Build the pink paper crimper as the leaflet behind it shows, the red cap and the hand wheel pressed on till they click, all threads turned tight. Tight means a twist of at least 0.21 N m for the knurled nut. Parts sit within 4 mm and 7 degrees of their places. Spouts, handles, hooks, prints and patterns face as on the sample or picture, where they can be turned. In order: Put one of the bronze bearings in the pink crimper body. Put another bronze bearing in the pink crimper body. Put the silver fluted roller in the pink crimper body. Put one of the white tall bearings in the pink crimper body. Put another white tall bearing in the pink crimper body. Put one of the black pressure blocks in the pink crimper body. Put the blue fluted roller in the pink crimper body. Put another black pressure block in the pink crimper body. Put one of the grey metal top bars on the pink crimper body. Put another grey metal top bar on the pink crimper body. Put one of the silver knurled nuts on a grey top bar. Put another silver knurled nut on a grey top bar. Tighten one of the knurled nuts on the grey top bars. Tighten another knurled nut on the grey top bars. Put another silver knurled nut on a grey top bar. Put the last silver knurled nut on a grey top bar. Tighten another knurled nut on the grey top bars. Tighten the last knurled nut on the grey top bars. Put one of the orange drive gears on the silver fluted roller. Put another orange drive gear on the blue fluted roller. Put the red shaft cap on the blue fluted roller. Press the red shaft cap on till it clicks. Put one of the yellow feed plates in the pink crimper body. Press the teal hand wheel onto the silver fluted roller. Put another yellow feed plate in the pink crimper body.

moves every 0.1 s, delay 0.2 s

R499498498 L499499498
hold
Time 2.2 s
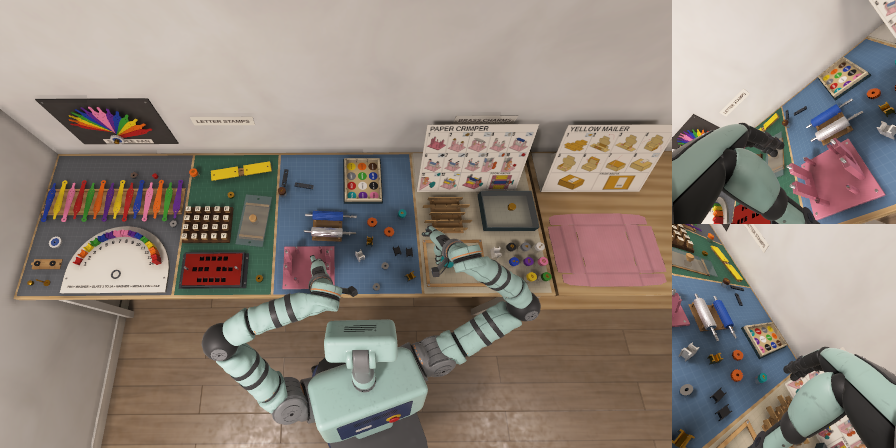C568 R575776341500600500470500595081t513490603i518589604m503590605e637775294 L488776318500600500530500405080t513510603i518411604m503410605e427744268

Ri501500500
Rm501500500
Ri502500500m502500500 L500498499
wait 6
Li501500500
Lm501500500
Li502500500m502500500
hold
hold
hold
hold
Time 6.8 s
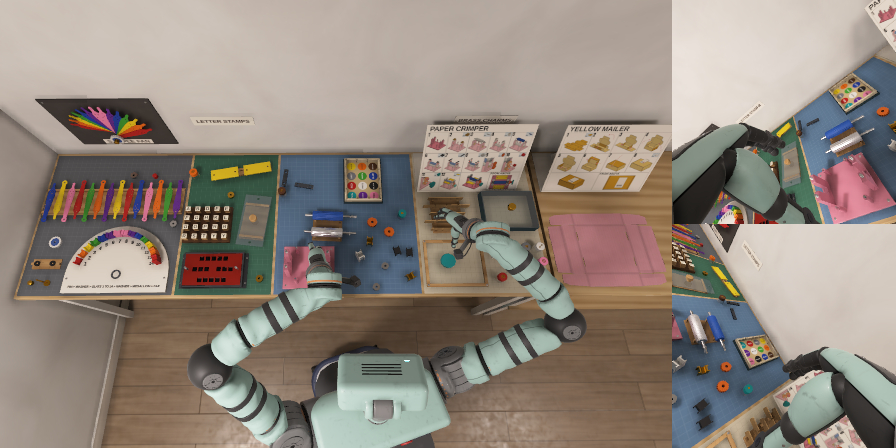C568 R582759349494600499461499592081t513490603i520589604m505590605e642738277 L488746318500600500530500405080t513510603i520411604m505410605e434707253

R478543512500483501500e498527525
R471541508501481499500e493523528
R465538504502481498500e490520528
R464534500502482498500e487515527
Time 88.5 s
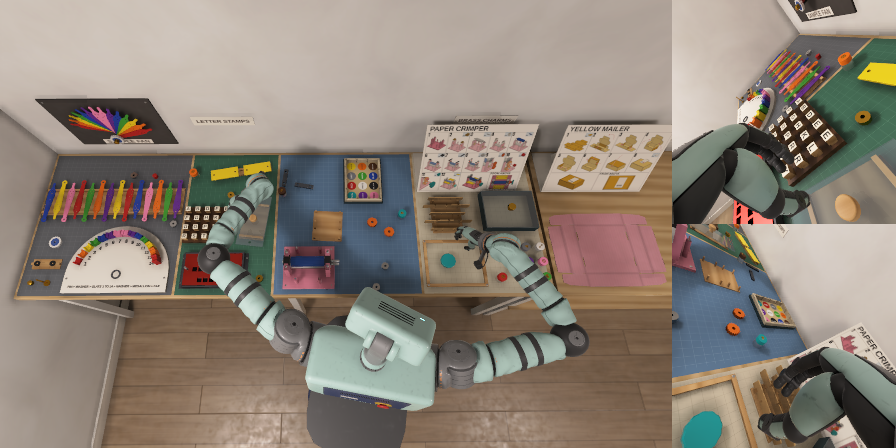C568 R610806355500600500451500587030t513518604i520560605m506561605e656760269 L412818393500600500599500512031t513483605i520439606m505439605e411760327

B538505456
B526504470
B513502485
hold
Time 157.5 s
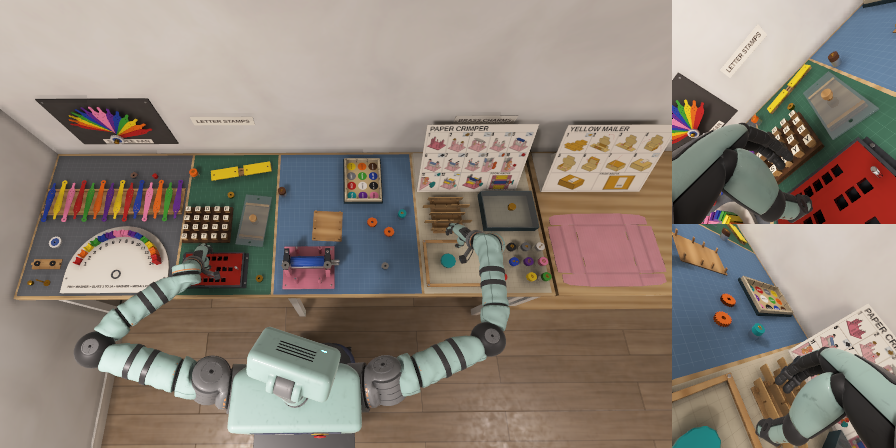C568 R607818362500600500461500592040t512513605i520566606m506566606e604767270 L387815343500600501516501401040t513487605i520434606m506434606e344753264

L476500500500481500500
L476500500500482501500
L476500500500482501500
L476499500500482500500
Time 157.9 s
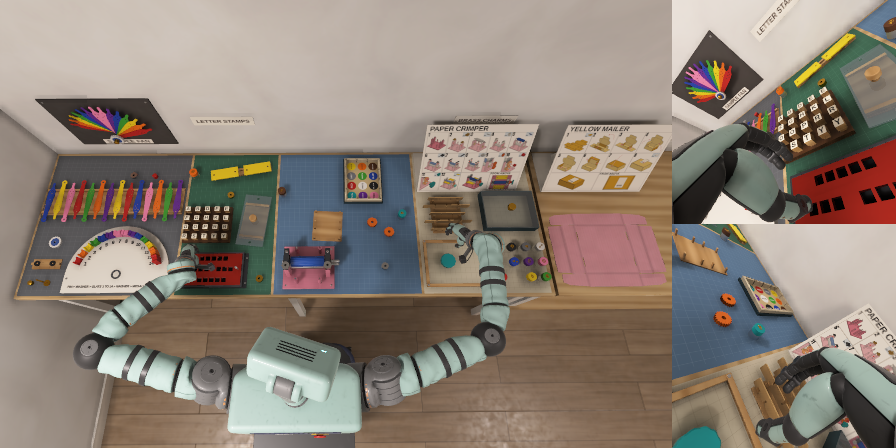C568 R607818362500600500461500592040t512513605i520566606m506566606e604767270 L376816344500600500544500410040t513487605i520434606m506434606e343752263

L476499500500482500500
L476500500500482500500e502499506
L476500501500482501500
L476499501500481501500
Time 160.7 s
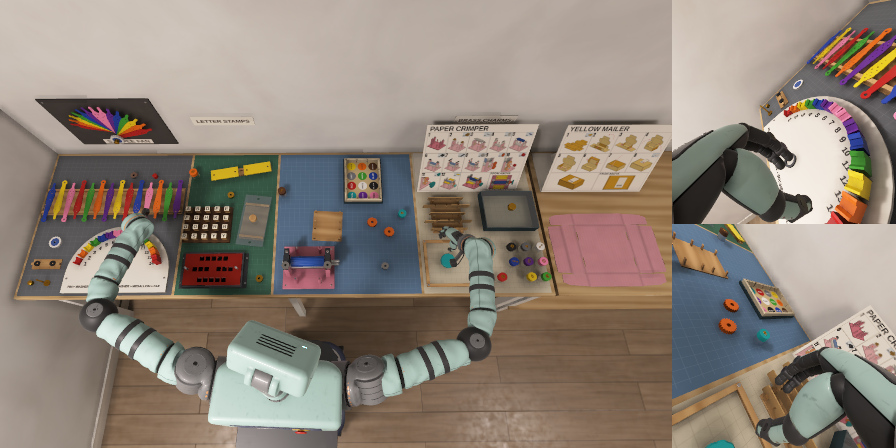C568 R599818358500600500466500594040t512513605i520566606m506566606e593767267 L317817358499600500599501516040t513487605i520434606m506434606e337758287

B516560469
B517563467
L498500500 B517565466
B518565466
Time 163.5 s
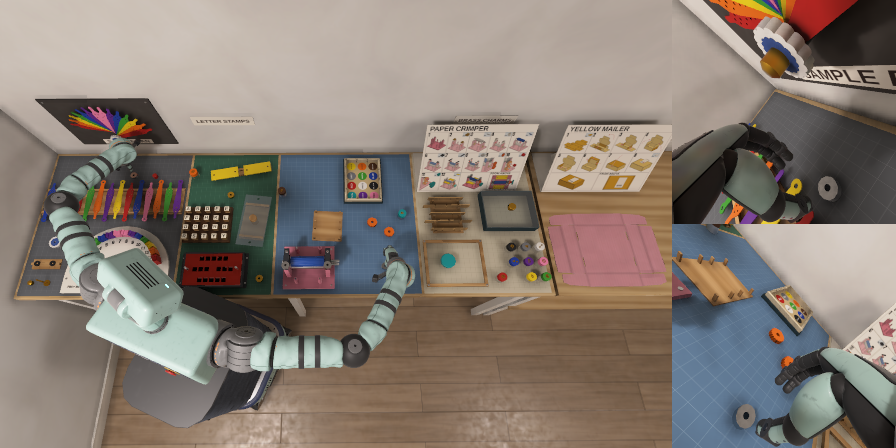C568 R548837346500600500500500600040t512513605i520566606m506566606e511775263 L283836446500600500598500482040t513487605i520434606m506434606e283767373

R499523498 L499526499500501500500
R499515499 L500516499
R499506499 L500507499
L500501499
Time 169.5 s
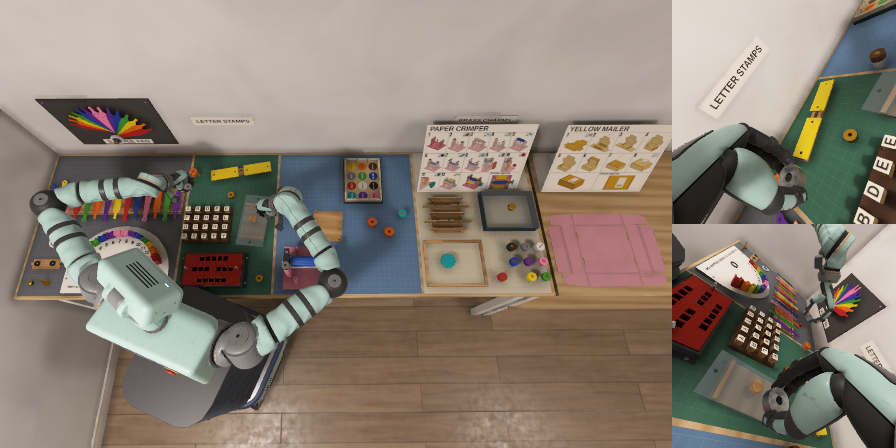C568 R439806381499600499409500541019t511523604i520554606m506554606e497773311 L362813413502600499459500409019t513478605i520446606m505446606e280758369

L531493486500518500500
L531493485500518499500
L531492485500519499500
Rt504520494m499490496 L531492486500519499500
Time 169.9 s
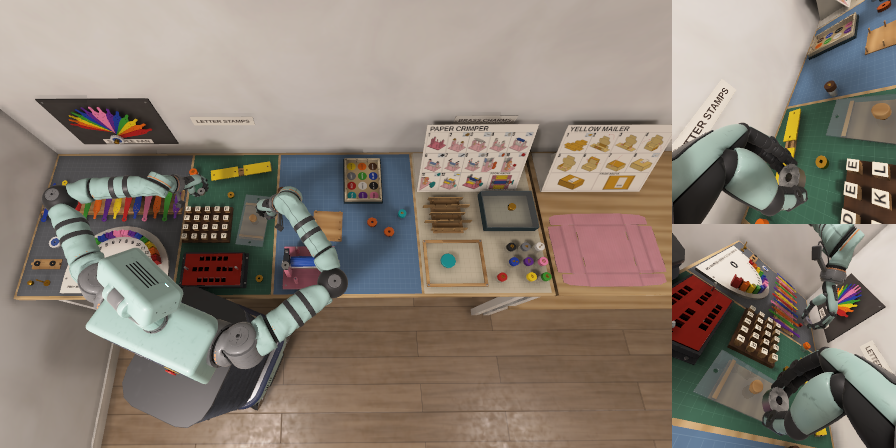C568 R439806381499600499409500541019t511523604i520554606m506554606e497773311 L376811407502600498436499423019t513478605i520446606m505446606e286760374

L531493486500518500500
L531493485500518500500
L531493485500518499500
L530493486500517499500
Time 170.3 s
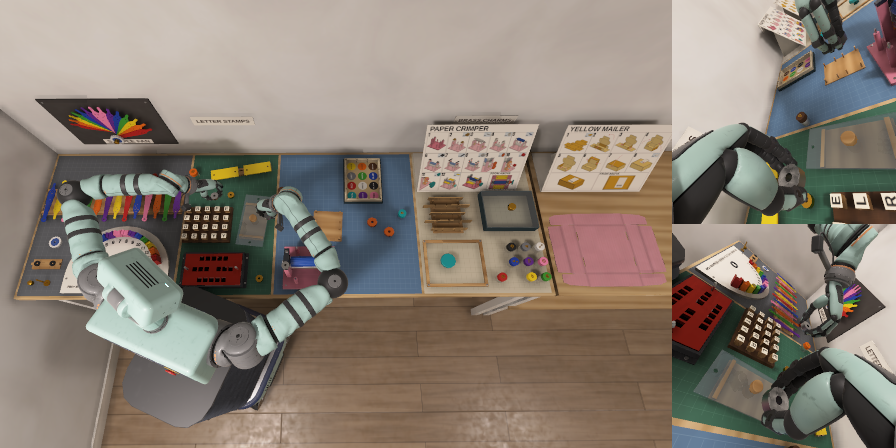C568 R439806381499600499409500541019t512522604i520554606m505554605e497773311 L390808401501600497416500445019t513478605i520446606m505446606e295762379

L525494489500514499500
L517495492500510500500
L508497494500506500500t500479493i499510496
L502498497
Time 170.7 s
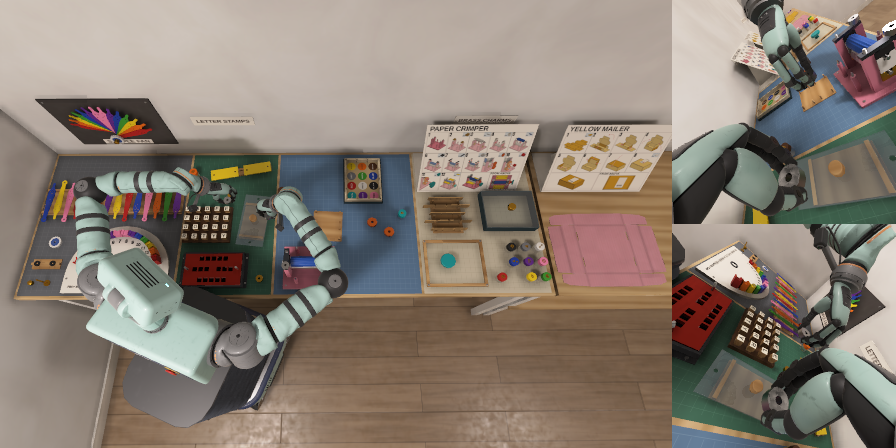C568 R439806381499600499409500541019t513522604i520554606m505553605e497773311 L402806396501600497406500466019t513478605i520446606m505446606e305764383

hold
hold
hold
hold
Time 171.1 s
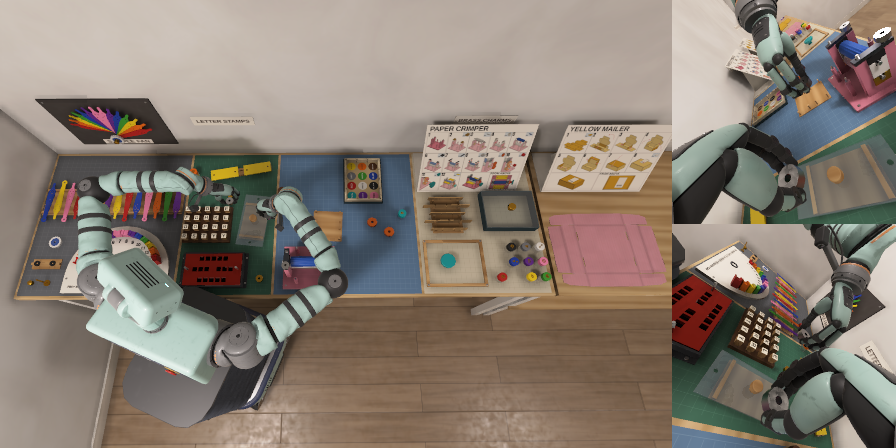C568 R439806381499600499409500541019t513522604i520554606m505553605e497773311 L404806395501600497405500470019t511478604i521447605m505446606e307764384

R500499499
hold
Rt501521493 Lt503479493
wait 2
B500498501
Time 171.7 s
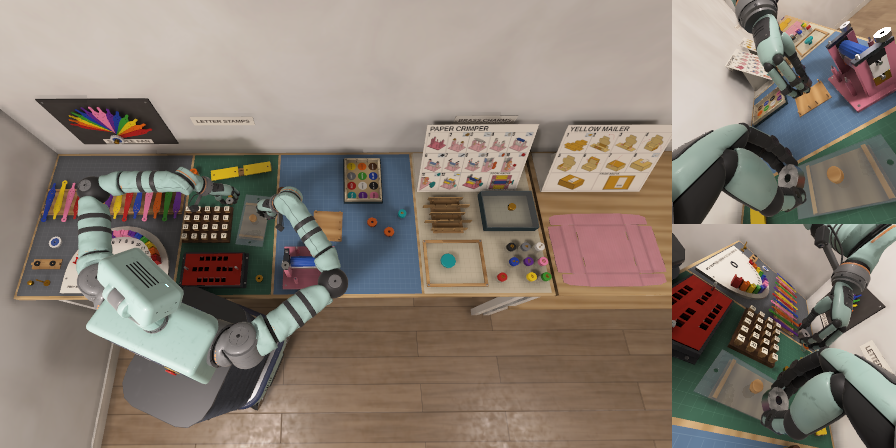C568 R439806381499600499409499541019t512522604i520554605m505553605e497773311 L404806395501600497405500470019t511478604i521447605m505446606e307764384

B498492504
B496483509
R502498496500500500500 B494474513
L504497496 B492466517
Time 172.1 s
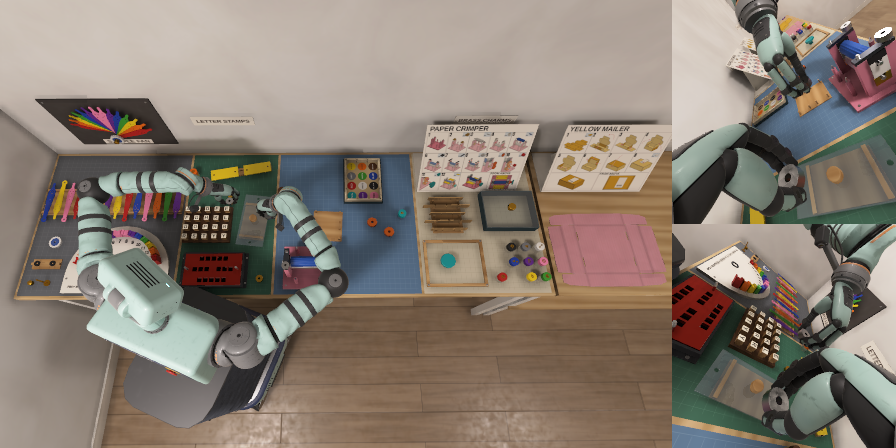C568 R440807381499600499409500540019t512522604i520554605m505554605e498773311 L404806395502600496405500469019t512478604i521447605m505446606e308764383

B491458521
B490451525
B489446528
Lt504479493 B488442530
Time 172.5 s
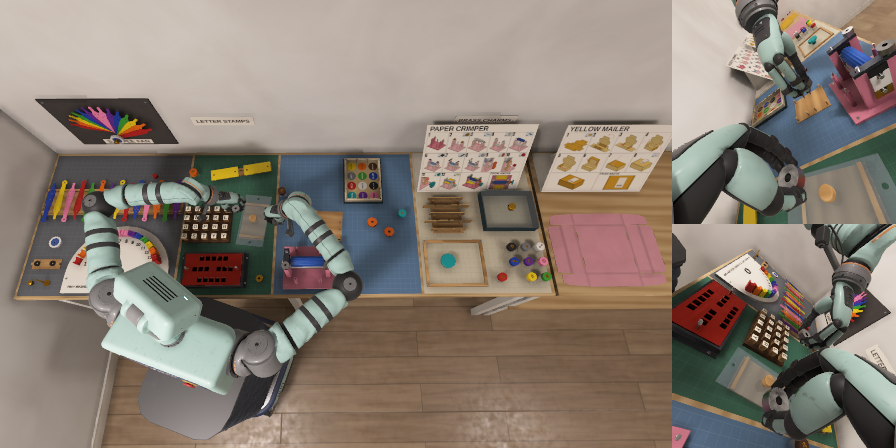C568 R448806374499600499406500535019t512522604i520554605m505554605e508773309 L411806386502600497407500463019t512478604i521447605m505446606e315764371

B487438532
B487435534
B487433534
B486434534
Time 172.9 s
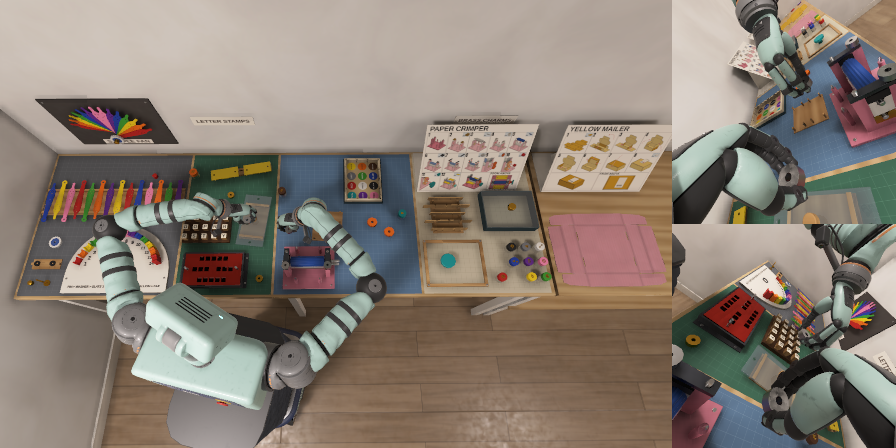C568 R460806366500600498403500526019t512522604i520554605m505554605e526773307 L423806375502600497411500454019t513478604i521447605m505446606e328764351

B487435533
B487437532
Rt503521493 B488442530
Lt501480493 B489447528
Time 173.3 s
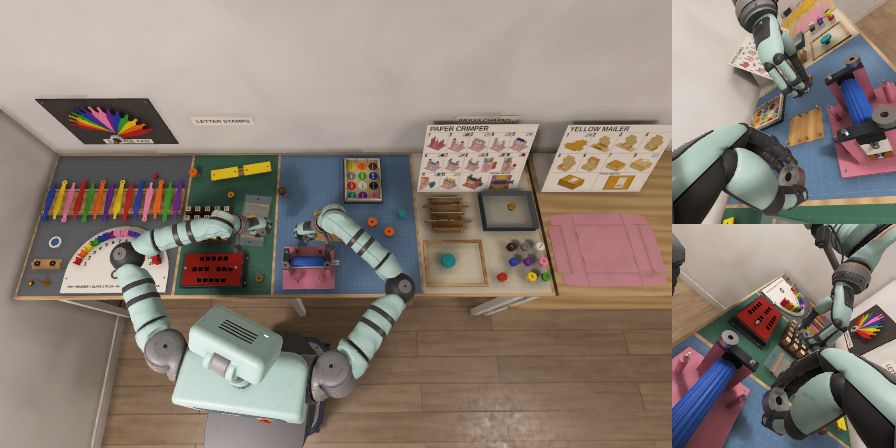C568 R474806360500600498401500517019t512522604i520554605m505554605e547773307 L436806364502600497416500446019t514478604i521447605m505446606e345764329

B490452525
B491458521
B493466517
B494475513
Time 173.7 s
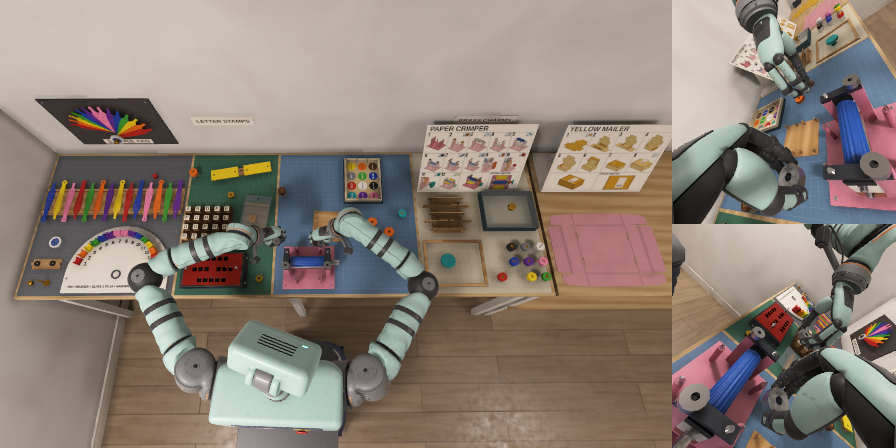C568 R488806354500600498400500507019t512522604i520554605m505553605e564773309 L450806355502600497421500439019t514478604i521447605m505446606e361764313

B496484509
B498492504
hold
hold
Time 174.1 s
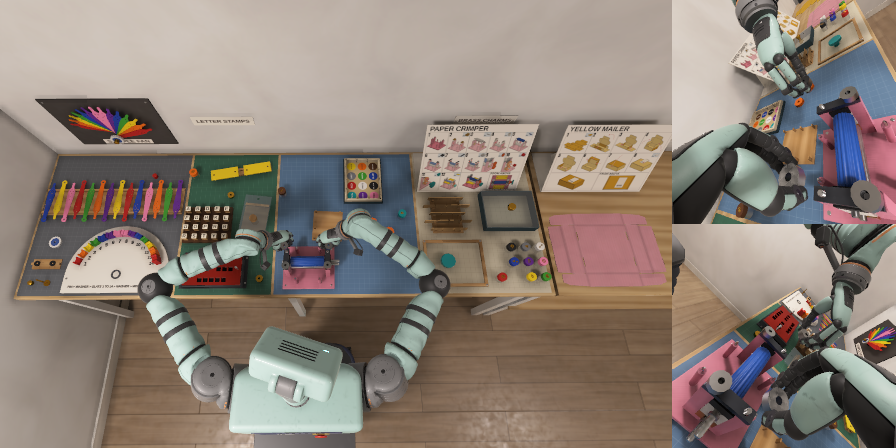C568 R494806353500600498400500504019t512522604i520554605m505553605e572773310 L455806352502600497423500436019t513478604i521447605m505446606e369764306

hold
hold
R501503498 L502503498
R500508498 L501508498
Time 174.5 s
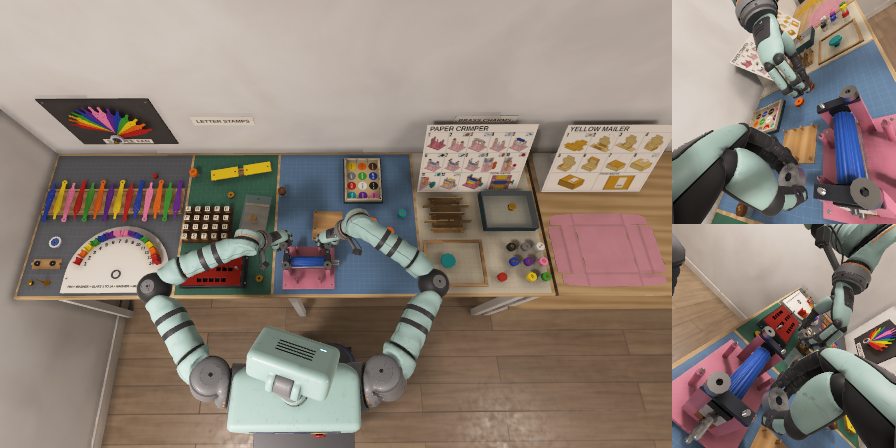C568 R493806353500600498400500504019t512522604i520554605m505553605e573773310 L454806352502600497423500436019t513478604i521447605m505446606e370764306

R499514498 L501514498
R499518498500499500500 L501518498
R499516498 L500516498
R500510499 L500511498
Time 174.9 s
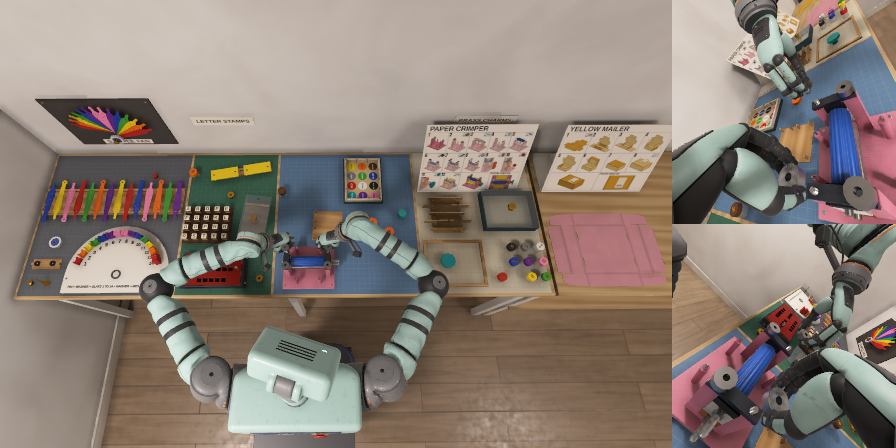C568 R493812352500600498400500503019t512522604i520554605m505553605e573776310 L455812352502600497423500436019t513478604i521447605m505446606e370766306

R500504499 L500505498
R500500498
Lt500480494i497510497
hold
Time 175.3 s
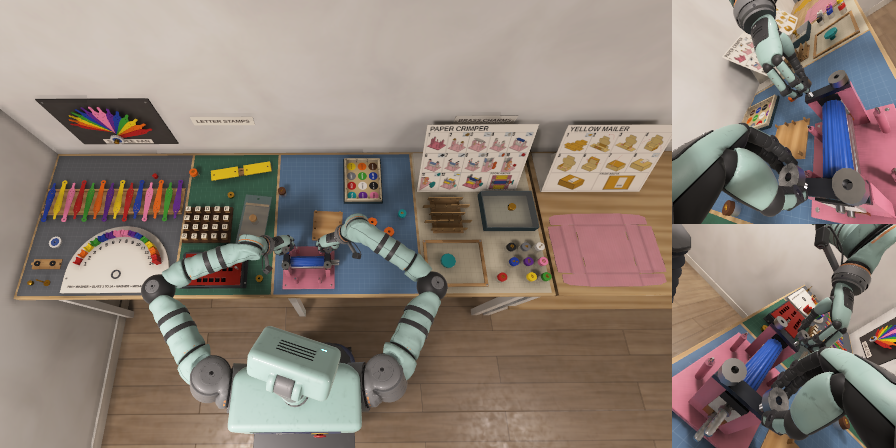C568 R493816352500600498400500503019t512522604i520554605m505553605e573779309 L455816352502600497423500436019t513478604i521447605m505446606e370770306

hold
R499500500 L500500500502499502500
R498502500501500501500 L500502501503499504500
R499503500 L500503501503500503500
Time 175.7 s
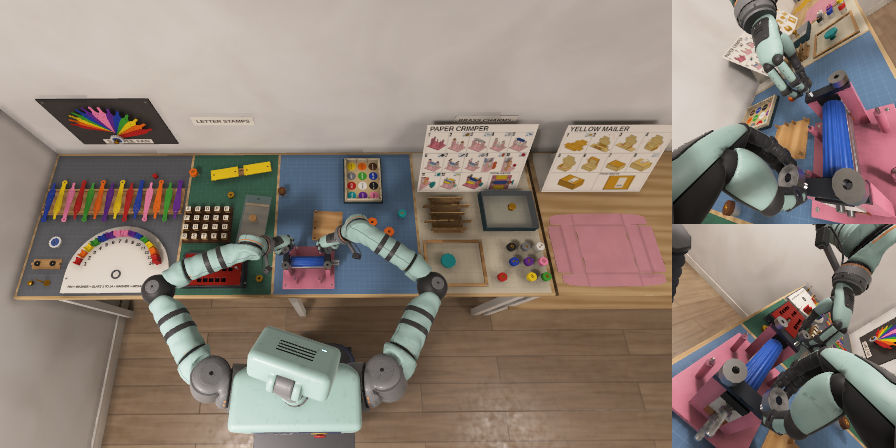C568 R493816352500600498400500503019t512522604i520554605m505553605e573779309 L455816352502600498424500436019t512478604i520447605m505446606e370770306

R500503499501500501500 L500504500
R500504499 L500504499
R500503499 L500503499
R500501499
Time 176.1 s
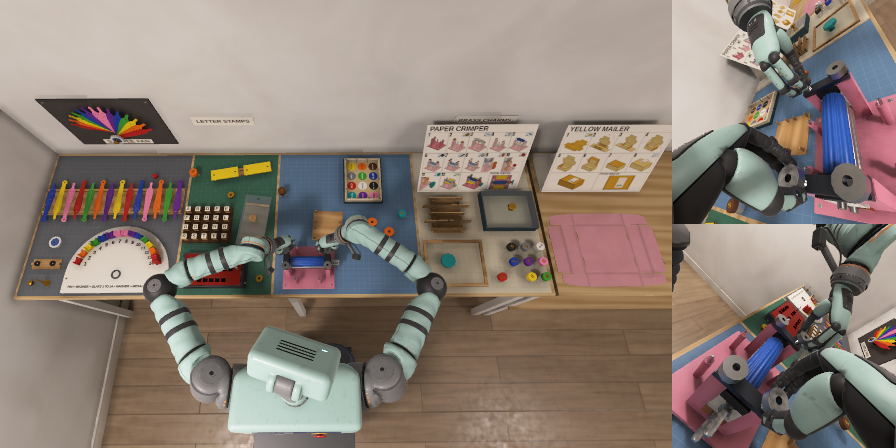C568 R492819353498600499400498503019t512522604i520554605m505553605e573781309 L455818353499600501424499435019t512478604i520447605m505446606e371770306

hold
hold
L499499499
L500496499
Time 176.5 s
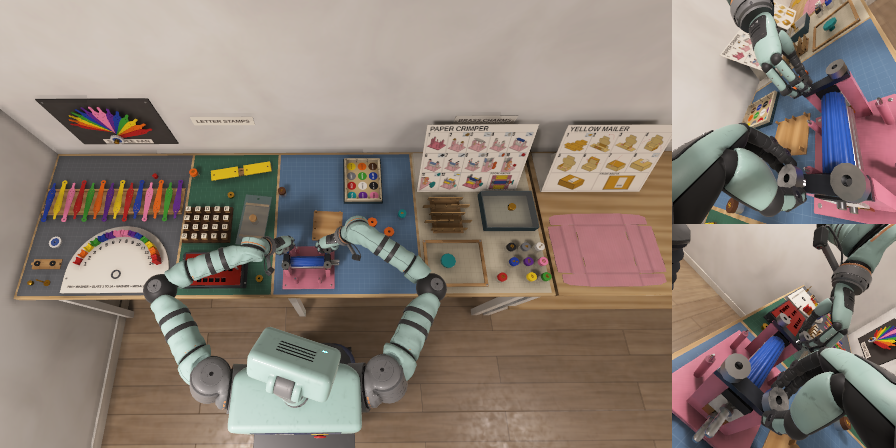C568 R492819352498600500400498503019t512522604i520554605m505553605e572781309 L455819353499600501424500435019t512478604i519447605m505446606e371771306

L500496499
hold
hold
hold
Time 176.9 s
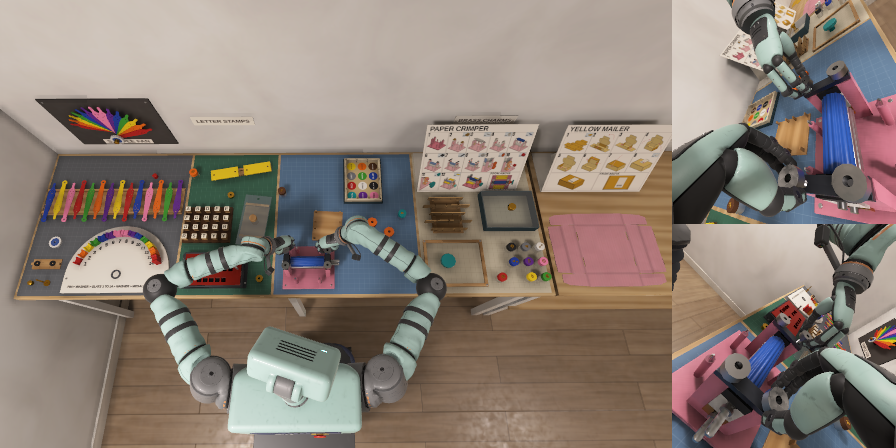C568 R492819352498600499400498503019t512522604i520554605m505553605e573781309 L455818353498600501424499435019t512478604i519447605m505446606e371770306

L500499499
L500500499
L500501498
L500502498499501500500
L500502499
hold
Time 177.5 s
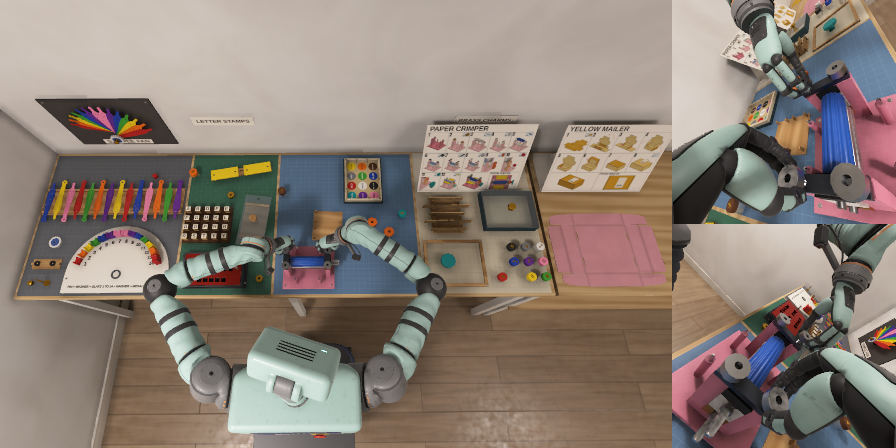C568 R492819352498600499400498503019t512522604i520554605m505553605e573781309 L455818352499600501424500435019t512478604i519447605m505446606e371771306

hold
R500500499500521499500 L500499499500520500500
R500500499500542499500 L500499499499541501500
R500500499500548500500 L500499499499548500500
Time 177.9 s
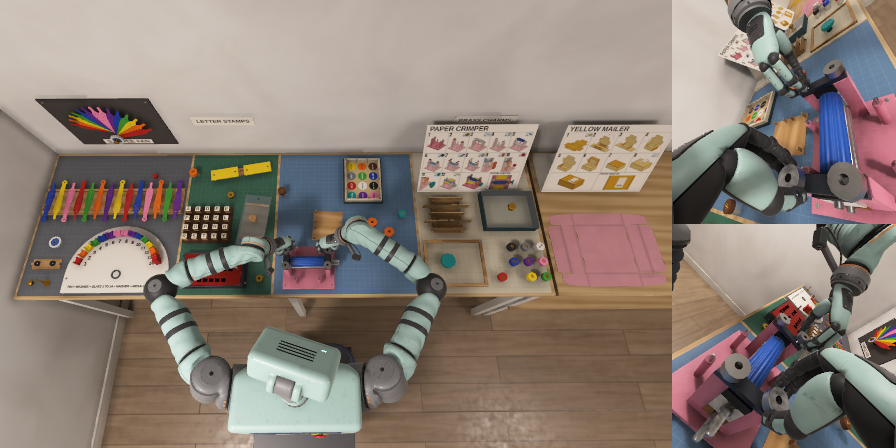C568 R492819352498600499400498503019t512522604i520554605m505553605e573781309 L455819352499600500423499436019t512478604i520447605m505446606e371771306

R500500499499548501500 L500499500499549499500
R500499499499548500500 L500499500499548500500
R500499499500545500500t503516495i499491497m499493497 L500499500500545500500t500484495i499507498m500508496
R499499499501528501500t501505499i500497499m500498499 L500498500500528500500t500494499i500503499m500503499
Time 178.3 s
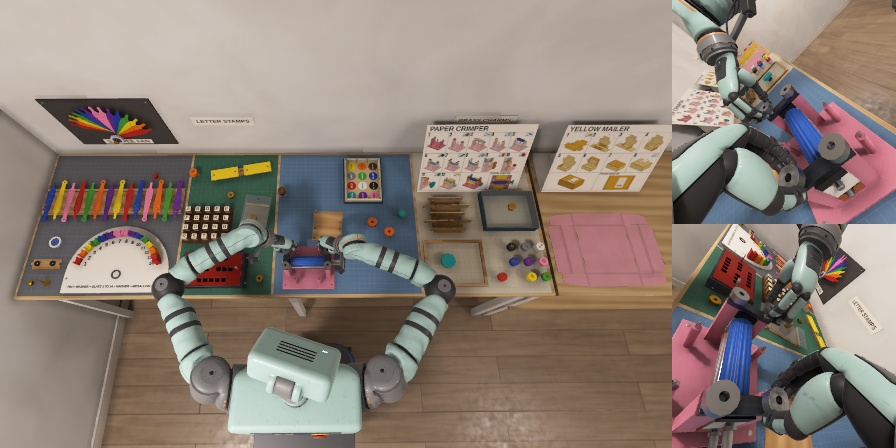C568 R492819353499600500419500558019t512522604i520554605m505553605e577775307 L455819352498600500401498489019t513478605i519447605m505446606e375776309

R499499499500510500500t500499500i500501500m500501500 L500498500500510500500t499500500i500499500m500499500
R500497499500502499500i500502500m500502500 L499497500500502500500t499501500m500498500
R500496499500499498500t501499500i499502500m500502500 L498496500500499499500t498502500i499499500m500498500
R499496499500492499500t501499500i500503500m500502500 L499496500500492500500t499502500i499499500m500498500
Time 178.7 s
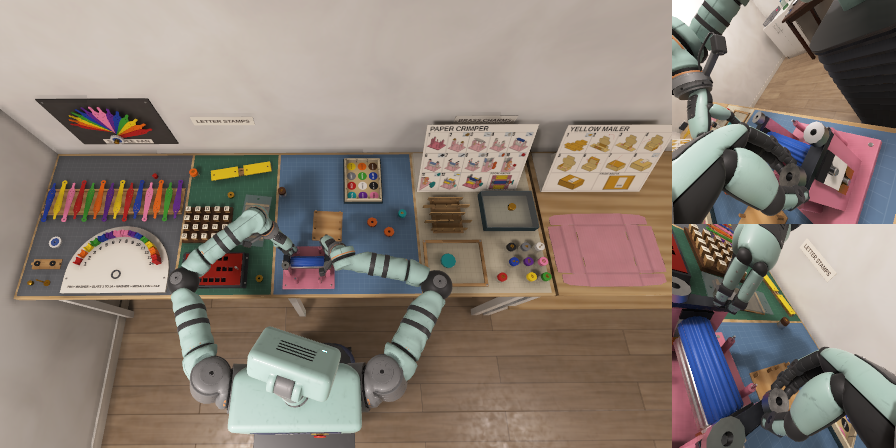C568 R492819353498600500459500591021t511520605i520555605m505554605e574773309 L455819352499600500409499541021t515479605i520445606m505445606e384778313

R499497499500483500500t501495500i500506500m500506500 L499497499500484500500t499505500i499495500m500494500
R500498498500471500500t501493500i500507500m500508500 L499498499501472500500t499506499i500492499m500492499
R500499498500463500500t500495500 L499499499501463500500t500504500i500493499
R500498499501475500500t500498500i500503500 L500499498500460500500i501497500m500497500
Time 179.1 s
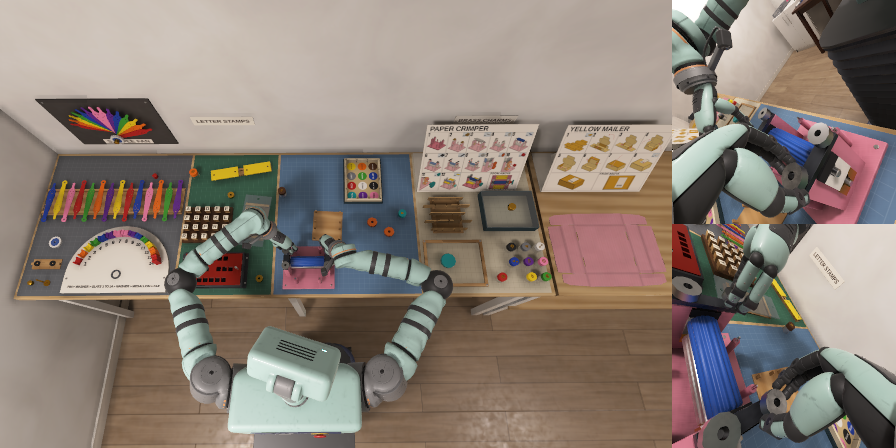C568 R492819353500600499448500585027t512518605i520559605m505558605e575772308 L455818353500600500404500530028t513482605i519441606m505441606e381778312

R500498500501491500500 L500498498500459500500
Rt500501500 L500499498500459500500
L500499499500462499500m500501500
L500498499501476499500
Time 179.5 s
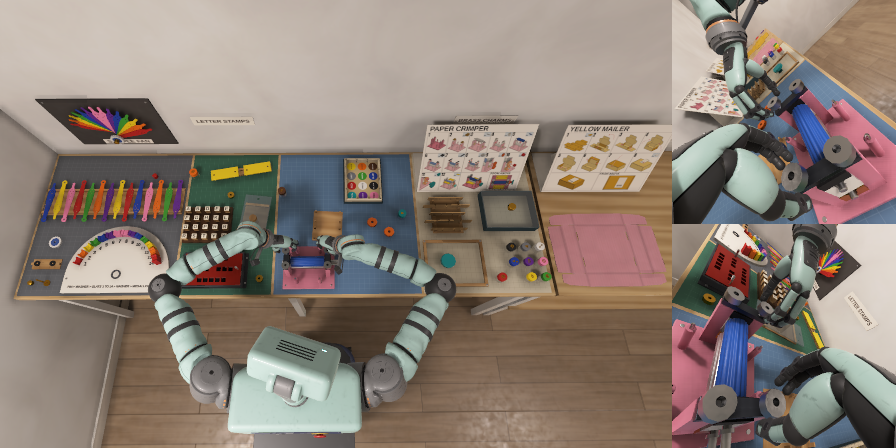C568 R492818353500600500421500561038t512514605i520564605m505564605e577774307 L454819353499600500405499470038t513486605i520435606m505435605e372773307

hold
L500499500500499500500
L500499500
L501498499
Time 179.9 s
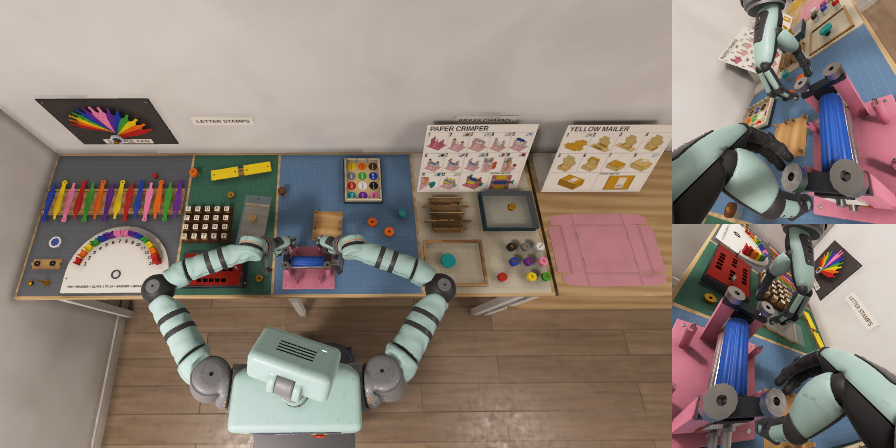C568 R492819353500600500421500561037t512514605i520564605m505564605e577774307 L454818352500600501422500438037t513486605i520435606m505436605e370769306

L505499501
L507499506
L504499512
L502499517
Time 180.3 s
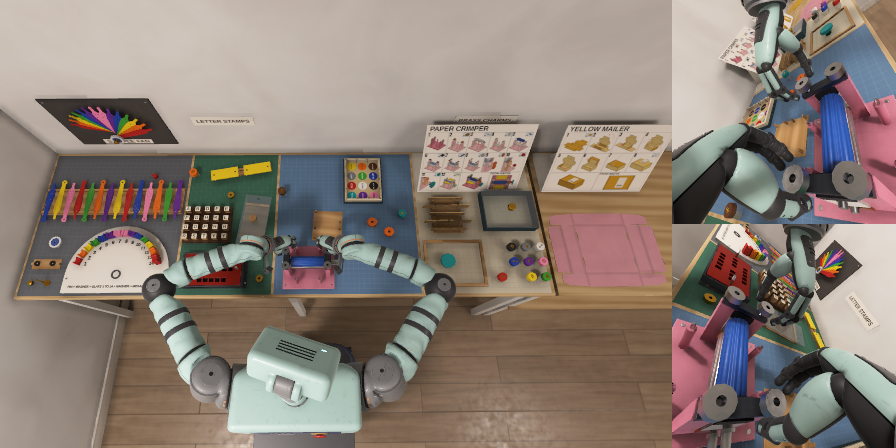C568 R492819353500600500421500561037t512514605i520564605m505564605e577774307 L455819353500600500422500438037t513486605i520436606m505436605e371769307

R496499501 L509499520t498494499
R492499503 L519499516t499492499
R488499499 L524499498t501493499
R483498496 L520498480t501497500
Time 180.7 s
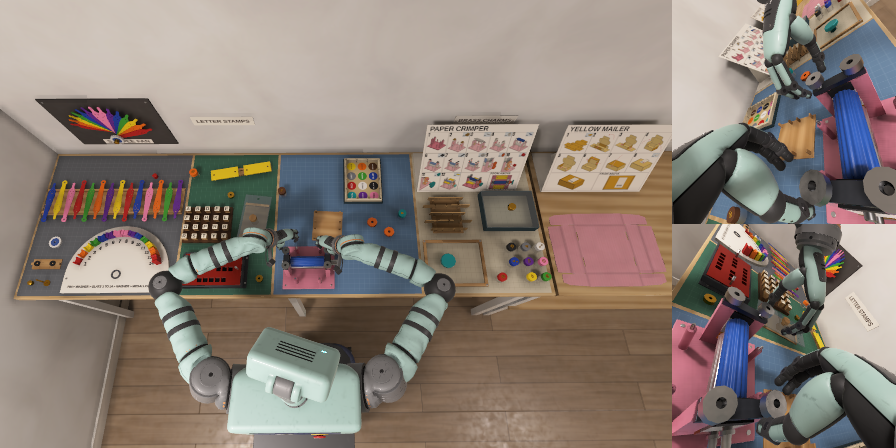C568 R491818353500600500421500561037t512514605i520564605m505564605e576774307 L458819360500600500422500438041t511490605i520436606m505436605e376770310

R477498502t501505500 L502497476t501500501
R476498513t501508500 L483498480t501502501
R492498524t499511499 L476499492
R511499526t497509499 L478500504t498505500
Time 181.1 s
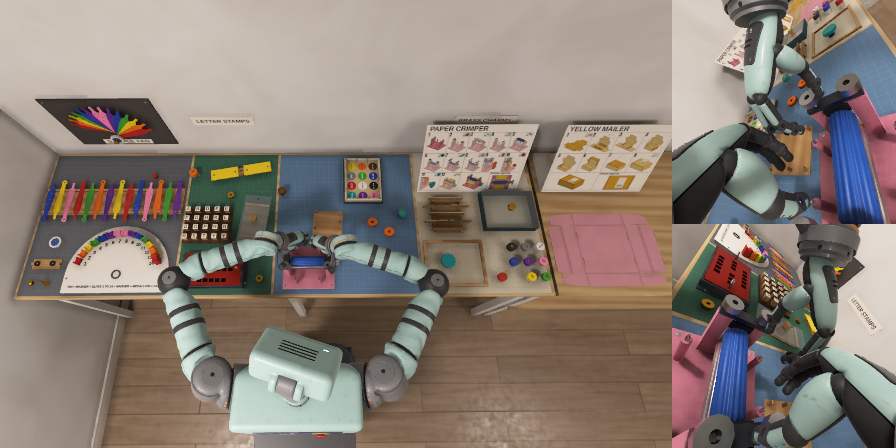C568 R485819353500600500421500561044t514507605i520564605m505564605e571774311 L465819355499600501422500438035t512484604i520436606m505436605e378770311

R523499509t498502499 L486500513t493505500
R524498489t499498500 L495499519t490502499
R514499480 L509499521t490496499
R502500478t502494501 L520498517t494493499
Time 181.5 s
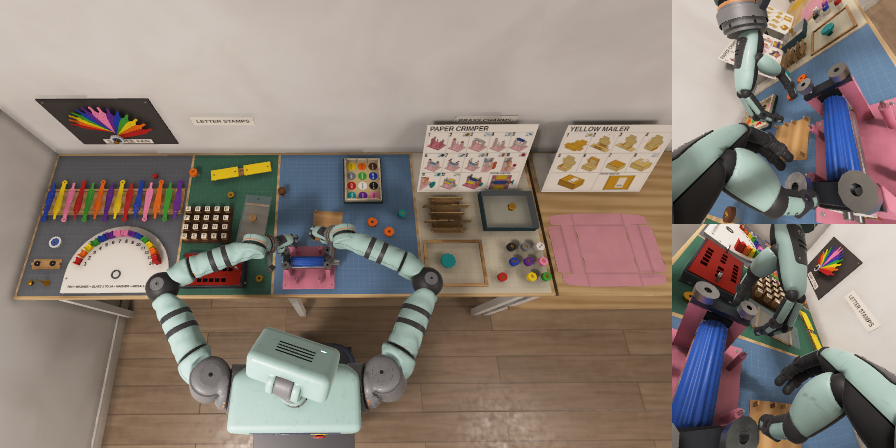C568 R487819361500600500421501561034t513518604i520564605m505564605e570775311 L456819355500600500422500438042t519491605i520436606m505436605e373770308

R491499481t505494501 L523498498t498495500
R481498486t508497501 L519498479t502498500
R474498499t510501501 L501497475t504499501
R474498513t508507501 L482498480
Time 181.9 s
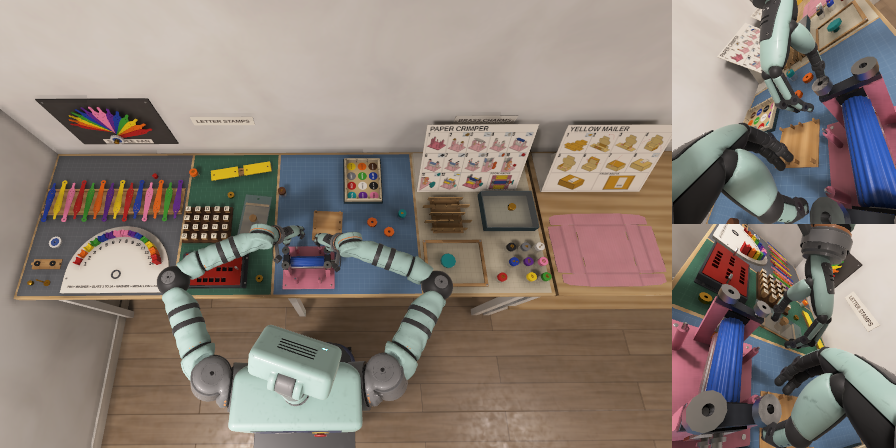C568 R490819354500600500421500561040t506511604i520564605m505564605e575774309 L463819361499600500422499438037t509486604i520436606m505436605e379771312

R491499523t503510500 L476500492t502501500
R511499525t499508500 L478501504t498506500
R523499509t496503499 L486501514t494507500
R524499490t495500500 L495499520t490503500
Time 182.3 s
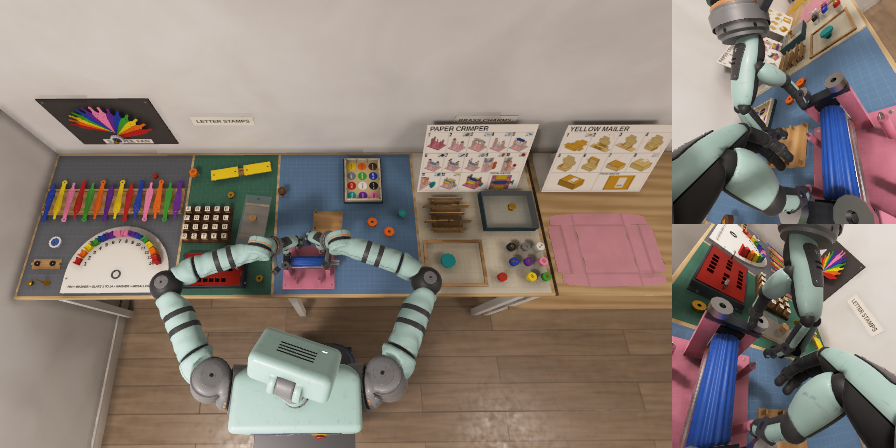C568 R482819358500600500421501561039t518513605i520564605m505564605e567775313 L460818353500600501422500438032t518481604i520436606m505436605e374770309

R514500480t496496500 L509498521t491497500
R503500477t500492501 L520498516t495494500
R491499480t504491501 L523498498t500495500
R481498486t508495501 L519498479t502497500
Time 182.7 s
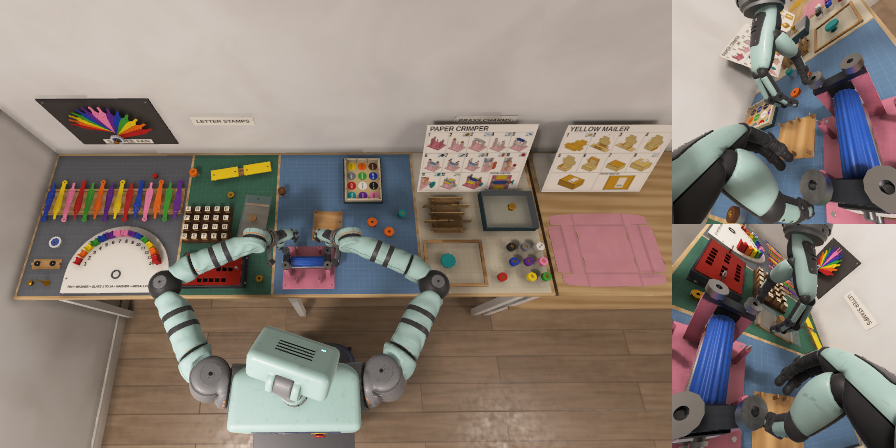C568 R490819358500600500421500561031t509521604i520564605m505564605e574775309 L458819360500600500422500438041t511490605i520436606m505436605e376771310

R474498498t510500501 L500498475t503499500
R474498512t508506500 L482499481
R490499523t504511500 L476500493
R511500525t499511499 L478500504
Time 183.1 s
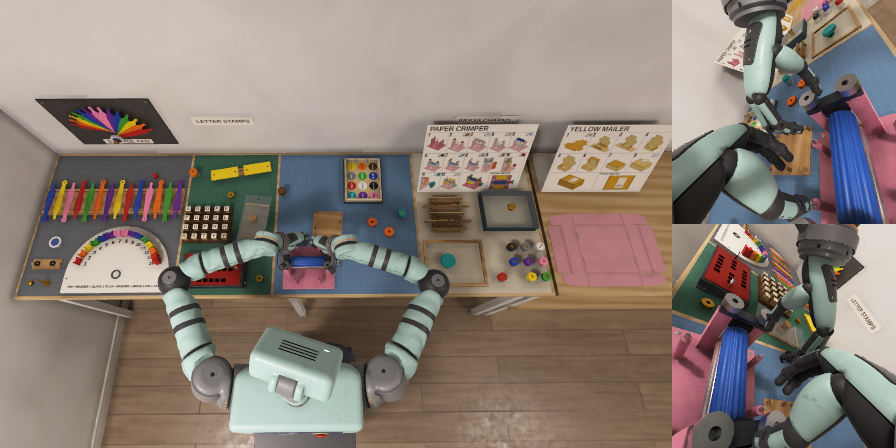C568 R485819353500600500421500561047t513504605i520564605m505564605e571775311 L465819355499600501422500438036t512485605i520436606m505436605e378770311

R523500509t496506500 L487500513t495504500
R524499489t496503500 L496499520t492500500
R515499479t497499500 L509498521t492495499
R503499477t500493501 L520498516t495493499
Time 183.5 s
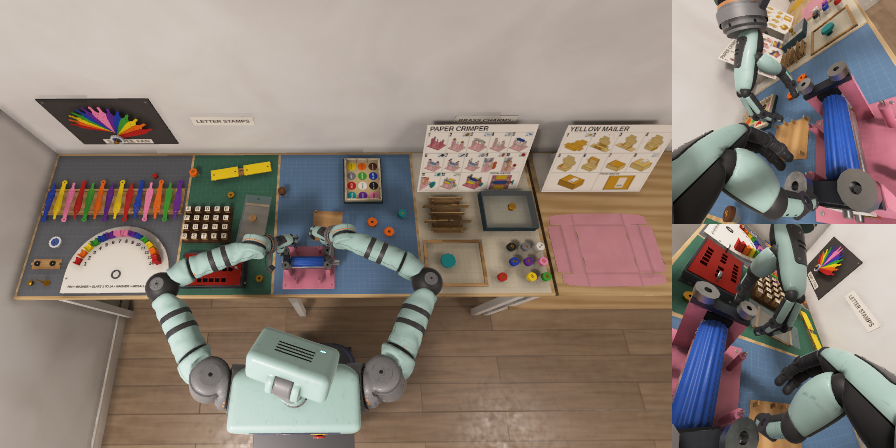C568 R487819361500600500421500561034t516518604i520564605m505564605e570775311 L456819355500600500422500438042t517491605i520436606m505436605e373770308

R491499480t504491501 L523498497t499496500
R480498485t509493501 L519498479t502499500
R473498497t512499501 L500497474e494495497
R473498512t511506501 L482498480t502500500
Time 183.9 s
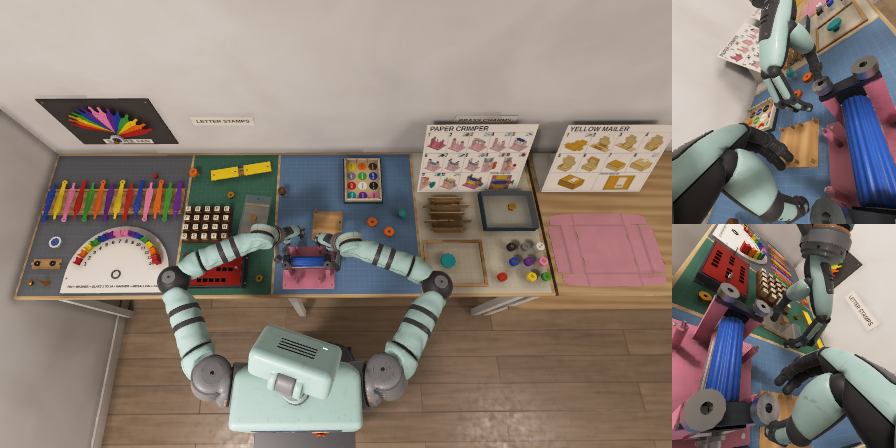C568 R490819355500600500421500561038t504514604i520564605m505564605e575775308 L464820361499600500422499438037t510486604i520436606m505436605e380771312

R490499523t505510500 L476500493
R511500525t499508500 L479501505
R523499509t496504500 L487500514t495504501
R525499489t495500500 L495499520t492500500
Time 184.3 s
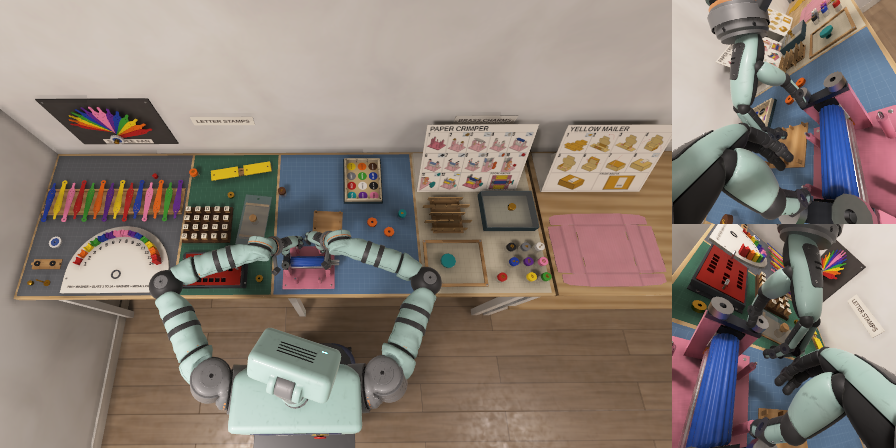C568 R482819358501600500421501561040t518512605i520564605m505564605e567776313 L460819353500600501422500438034t517483604i520436606m505436605e374769309

R518500476t496497500 L508499521t492495500
R510499472t500492501 L520498516t495493499
R504498479t504492501 L524498497t500496500
L519498479t502498500
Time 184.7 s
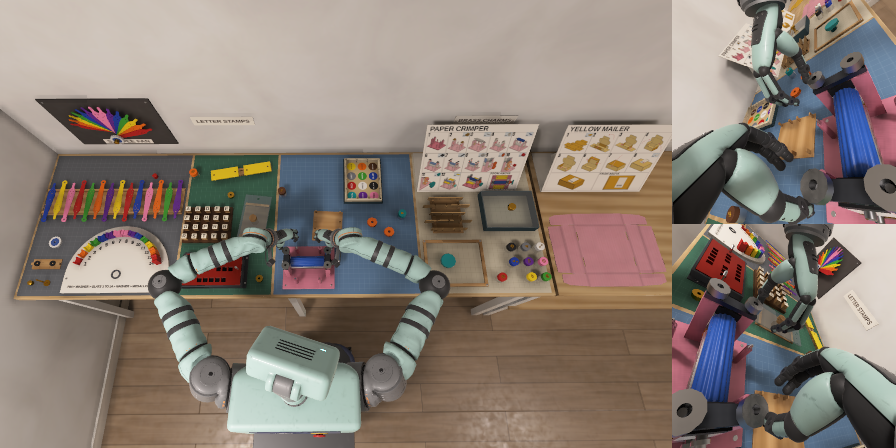C568 R491819357501600500421500561031t509520604i520564605m505564605e575775308 L458819360500600500422500438040t511489605i520436606m505436605e376770310

Rt501499500 L501498476t503500500
Rt500501500 L483499481
L477500492
R499499499t500501500 L478500503t497506501
